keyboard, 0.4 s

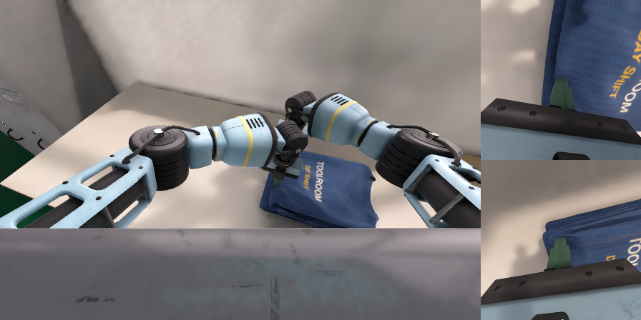R 184 553 484, 0 100 0, 94 0 -35, 0. L 128 553 338, 0 100 -1, 94 0 -34, 0. Base. Head 0 52. Camera 1433, 0 79 62, 100 0 0

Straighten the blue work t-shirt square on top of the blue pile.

R> f3 L> f5 w1
